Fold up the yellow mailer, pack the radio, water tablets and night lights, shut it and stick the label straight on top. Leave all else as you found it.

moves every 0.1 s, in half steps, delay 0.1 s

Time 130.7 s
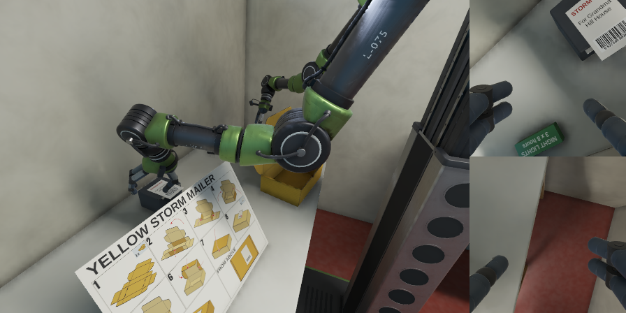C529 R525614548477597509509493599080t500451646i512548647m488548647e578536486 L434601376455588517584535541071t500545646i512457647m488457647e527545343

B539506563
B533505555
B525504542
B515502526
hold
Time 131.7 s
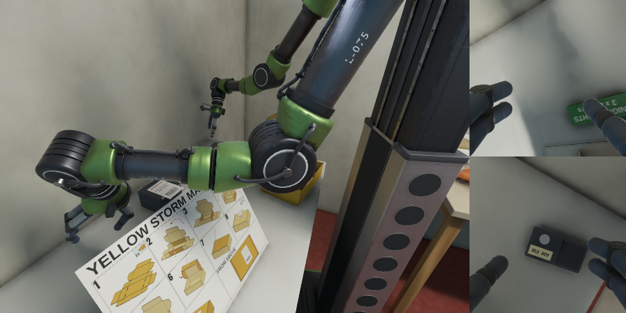C529 R467614528476597503486493599080t500451646i512548647m488548647e534536481 L418601340453588507572535560071t500545646i512457647m488457647e518546330

hold
hold
hold
R504500500500516500500 L498486475501484497500
R503502501499532498500 L491478452502468496500
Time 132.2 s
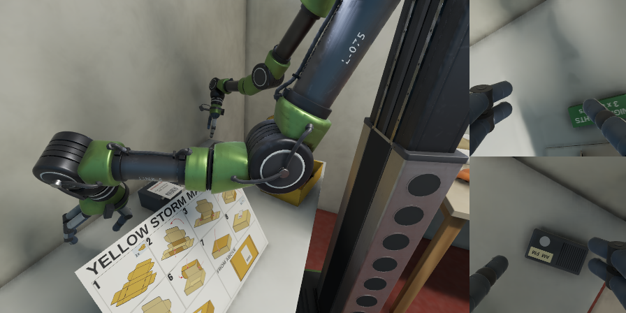C529 R466614528476597503486493599080t500451646i512548647m488548647e533536481 L418602340453588507572534560071t500545646i512457647m488457647e518546330

R503504501499544498500 L485470431505456492500
R503504501499550498500 L483468425505452492500
R503504501499550498500 L484466422506450491500
R504506502497552499500 L484466423506450494500
R504506502497550499500 L484466422506450494500
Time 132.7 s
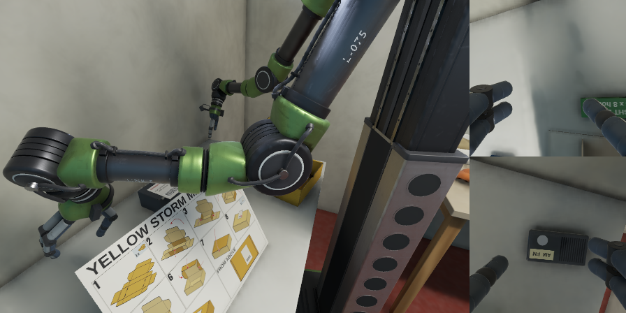C529 R467615529479597509513494599080t500451646i512548647m488548647e537539478 L415596328456590496555530578071t500545646i512457647m488457647e516545327

R504506502497550499500 L484466422506450494500
R504506502497550499500 L489470422508450495500
R504506502497552499500 L494478419508450495500
R504506502497552499500 L500490417508450495500
R504504502497550499500 L506500420507450496500
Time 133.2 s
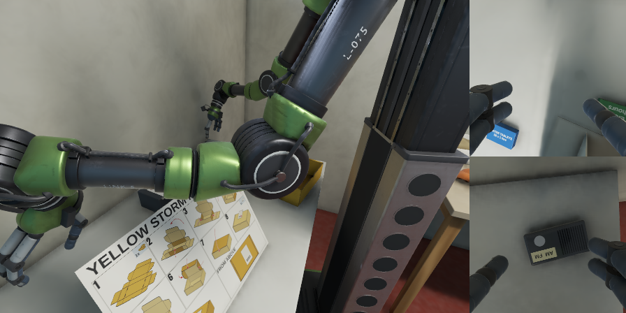C529 R467617530484598513547496588080t500451646i512548647m488548647e540542474 L412590312464592487525523594071t500545646i512457647m488457647e512543322

R504506502498550501500 L516514424508450497500
R502506503498550501500 L525526427508450497500
R502506503498552501500 L531536433509452499500
R504506502497552499500 L536542437509450499500
R505506504498550501500 L537546439509450499500
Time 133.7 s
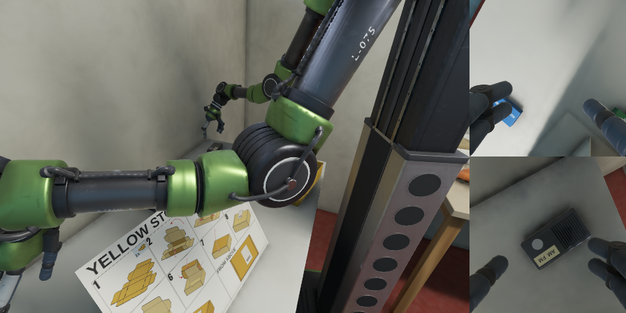C529 R468618530490598516575497566080t500451646i512548647m488548647e543544470 L415594297472594481492517598071t500545646i512457647m488457647e514543318

R505506504498550501500 L539550442509450499500
R504506502498550501500 L539550442510450501500
R502504503498550501500 L539550442508450502500
R502506503498550501500 L539550442508450502500
R503506505497550502500 L537550443508450502500
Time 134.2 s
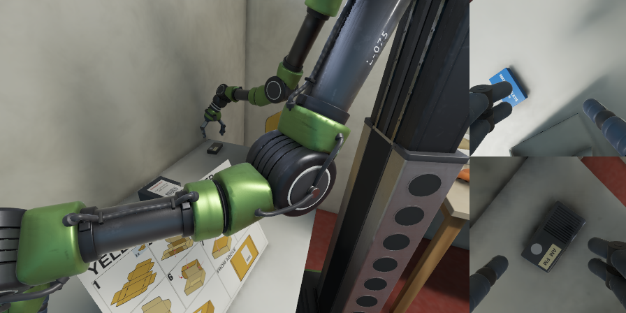C529 R468620531496599517594498535080t500451646i512548647m488548647e545546467 L423604285480596479458511590071t500545646i512457647m488457647e520545316

R503506505497552502500 L537550443509450504500
R503506505498552504500 L539550442508450505500
R502506503499550503500 L539548442508450505500
R502506503499550503500 L539548442508450505500
R503506505499550503500 L539550442506450506500
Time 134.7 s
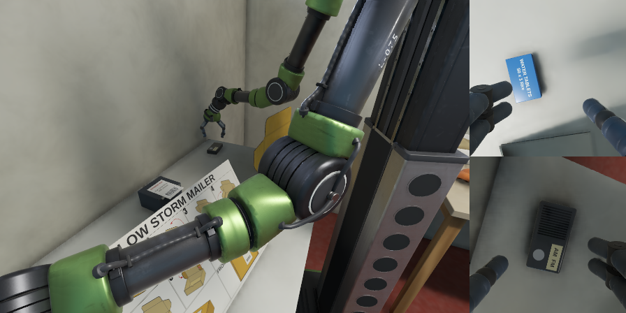C529 R469622532501599515600499500080t500451646i512548647m488548647e546547464 L430614273485597479429505571071t500545646i512457647m488457647e525547315

R503506505498548501500 L537548446506454506500
R502504503498534501500 L528534461503466505500
L517516478
R503500501501508502500
hold
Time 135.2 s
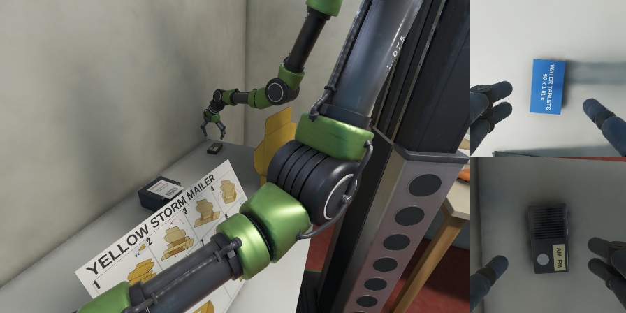C529 R469623533504599513596500472080t500451646i512548647m488548647e545547463 L436622264488597479412500548071t500545646i512457647m488457647e528548314

hold
R502498499
hold
R504516500 L499518498
R509550504 L497550495
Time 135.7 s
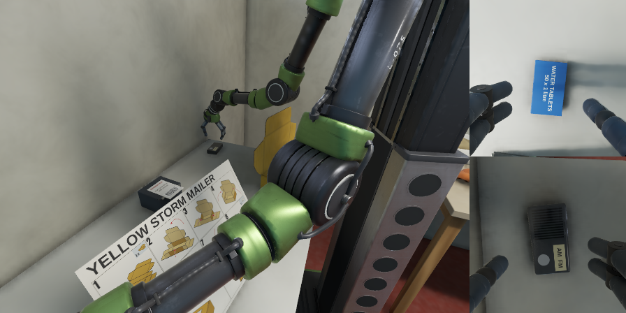C529 R469623533504599514596501470080t500451646i512548647m488548647e545547463 L437623263488597479412500547071t500545646i512457647m488457647e528548314

R510576505 L496576493
R508588505 L497586495
R505578504500500500500 L499578498
R503562501 L502562499
R503540501 L503540501
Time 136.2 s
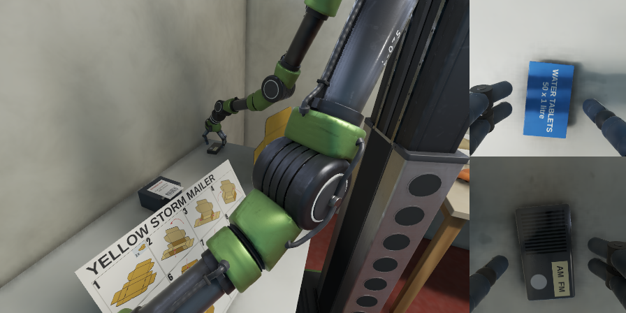C529 R470638534504599513596500470080t500451646i512548647m488548647e542545467 L435637263488597479412500547071t500545646i512457647m488457647e522545310

L504520500
hold
hold
hold
hold
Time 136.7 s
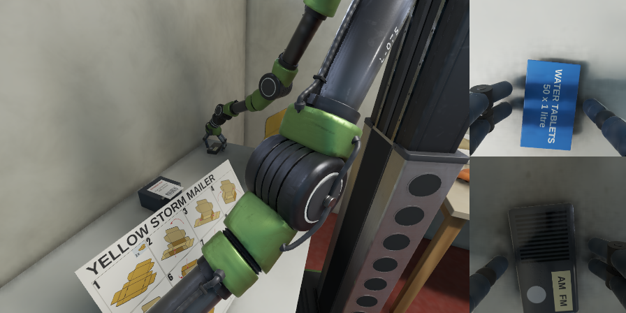C529 R470641534504599513596500470080t500451646i512548647m488548647e539543469 L436641262488597479412500547071t500545646i512457647m488457647e520543308

Rt500508500i500492500m500491500 Lt500492500i500508500m500508500
Rt500512500i500488500m500488500 Lt500488500i500512500m500512500
Rt500512500i500488500m500488500 Lt500488500i500512500m500512500
Rt500512500i500488500m500488500 Lt500488500i500512500m500512500
Rt500503500i500498500m500497500 Lt500495499i500504499m500504499
Rt500508498i500494499m500494499 Lt500491497i500507498m500507498
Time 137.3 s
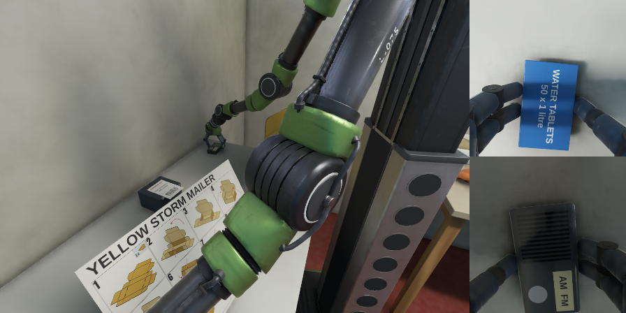C529 R470641534504599513596500470056t500463646i512536647m488536647e539543469 L436641262488597479412500547047t500533646i512468647m488468647e520543308

Rt500514497i500490498m500490498 Lt500485495i500511497m500511497
Rt500517496i500487498m500488498 Lt500484495i500512497m500512497
Rt500517496i500486497m500486497 Lt500484496i500513497m500513497
Li500514497m500514497
hold
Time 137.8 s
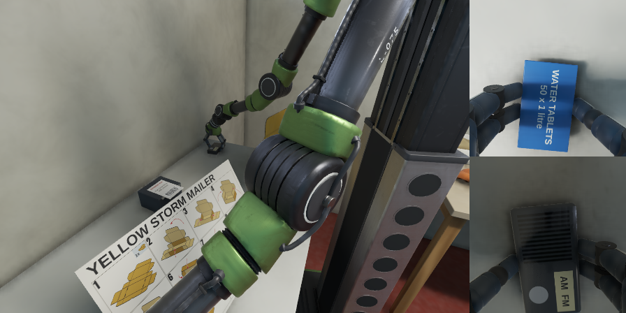C529 R470642534504599513596500470053t500465645i512535646m488535646e539543469 L436641262488597479412500547044t500530645i512469646m488469646e520543308

hold
R502484499 L502484499
R502466499 L502466499
R502444499 L503446501
R504428500 L503430501
R503418501 L503420501
R503412501500498500500 L500418504500504500500
